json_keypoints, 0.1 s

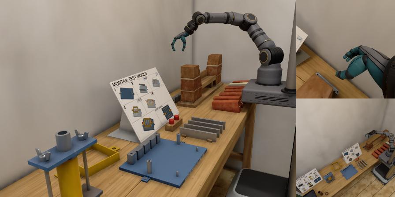R 571 146 348, 2 17 -98, 100 5 3, 46, tips 13 10 104, 18 69 105, 4 68 105. Base. Camera -66 1610 508, 49 -82 -29, -86 -50 -4
{"arm": {"points": [568.6, 125.3, 466.3, 538.4, 144.4, 347.1, 603.9, 147.4, 349.1], "thumb": [12.8, 10.3, 104.0], "index": [18.3, 68.5, 105.4], "middle": [3.7, 68.5, 105.0]}, "base": [0.0, 0.0, 0.000]}

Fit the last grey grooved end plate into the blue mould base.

{"arm": {"points": [601.7, 99.9, 442.1, 549.9, 119.8, 330.7, 614.6, 126.7, 321.2], "thumb": [12.9, 10.0, 104.0], "middle": [3.7, 69.1, 105.1]}, "base": [0.0, -0.2, 0.000]}
